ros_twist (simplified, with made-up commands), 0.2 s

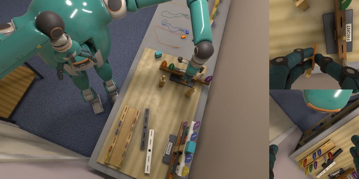R 263 -15 380, 0 0 -100, -19 98 0, 126, tips 0 -75 146, 12 74 147, -12 74 147. L 414 461 161, 3 -4 -100, -53 84 -5, 0, tips 0 8 144, 12 -7 146, -12 -5 146. Base. Camera 664 57 985, -34 15 -93, 41 91 -1

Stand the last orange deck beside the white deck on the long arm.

right_twist: {linear: {x: 0.000, y: 0.000, z: 0.000}, angular: {x: 0.00, y: 0.00, z: 0.00}}
right_gripper: {position: 0.126}
right_thumb: {thumb_x: 0.000, thumb_y: 0.000, thumb_z: 0.000}
right_index: {index_x: 0.000, index_y: 0.000, index_z: 0.000}
right_middle: {middle_x: 0.000, middle_y: 0.000, middle_z: 0.000}
left_twist: {linear: {x: -0.098, y: 0.242, z: -0.042}, angular: {x: -0.03, y: -0.04, z: 0.63}}
left_gripper: {position: 0.000}
left_thumb: {thumb_x: 0.000, thumb_y: 0.000, thumb_z: 0.000}
left_index: {index_x: 0.000, index_y: 0.000, index_z: 0.000}
left_middle: {middle_x: 0.000, middle_y: 0.000, middle_z: 0.000}
cmd_vel: {linear: {x: 0.000, y: 0.000}, angular: {z: 0.00}}
